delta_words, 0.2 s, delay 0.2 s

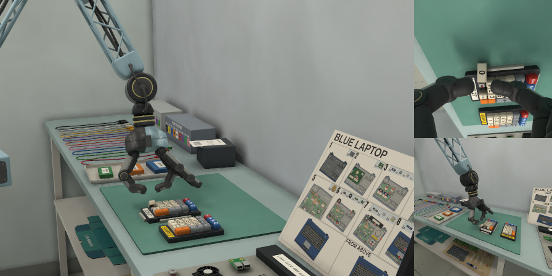R -153 506 1477, 9 97 -22, 97 -4 22, 21, tips 0 -24 158, 30 123 159, 0 21 159, -30 123 159. Camera 561, 0 24 97, 100 1 0

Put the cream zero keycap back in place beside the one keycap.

R left 1 down 9 away 1 tipnear 12 tipright 5 open 1t500500500i500503497m500501500r500503497
